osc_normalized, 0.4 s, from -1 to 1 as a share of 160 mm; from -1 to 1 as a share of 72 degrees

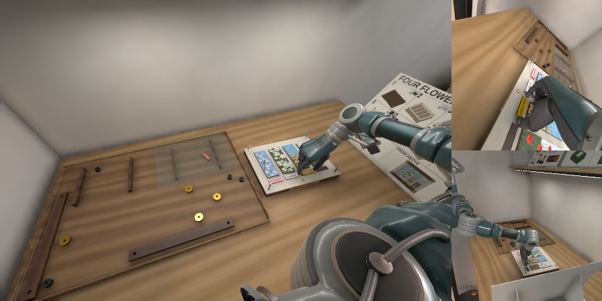R 245 -536 40, -1 1 -100, 37 93 0, 32, tips 15 14 124, 15 79 125, 6 43 73, -10 41 63, -22 39 58. Base. Head -38 46. Camera 114 -56 560, 55 -42 -72, -61 -79 0

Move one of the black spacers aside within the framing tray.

[0.006, 0.008, 0.168, 0.000, 0.000, 0.000, 0.44, -0.001, 0.020, 0.000, 0.000, -0.024, 0.000, 0.000, 0.000, 0.008, 0.000, 0.000, 0.015, 0.000, 0.000, 0.000, 0.000, 0.000, 0.000, 0.000, 0.000]
